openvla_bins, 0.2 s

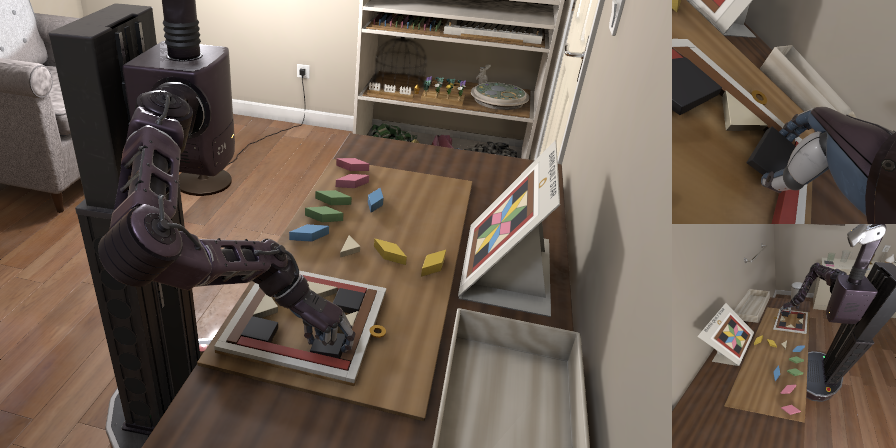R -14 217 1116, 7 86 51, 96 8 -28, 52, tips 13 7 104, 20 71 105, 5 71 105, -9 34 51, -18 34 46. Base. Camera 824, 3 -84 -54

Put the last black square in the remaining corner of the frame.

128 128 128 128 128 128 172 128 124 128 128 131 128 128 131 128 128 128 128 128 128 128 128 128 128
